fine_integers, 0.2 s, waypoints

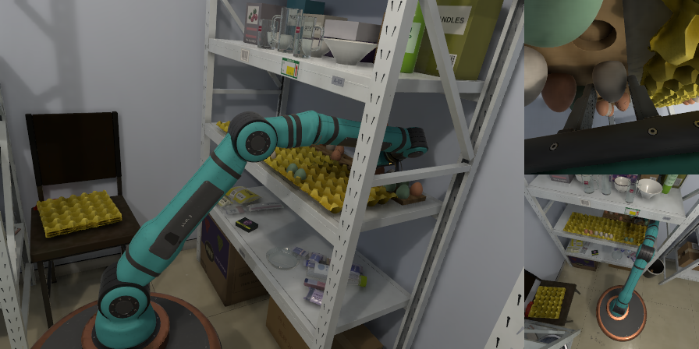R 286 -855 948, 68 19 -71, -27 96 0, 41. Base. Camera -827 -140 1410, 89 -24 -39, -22 -97 10
28611,-85461,94804,-3226,23373,1308,4128,0,0,0

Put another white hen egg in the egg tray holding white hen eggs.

28619,-85458,94944,-3233,23376,1313,3829,-24,1,0
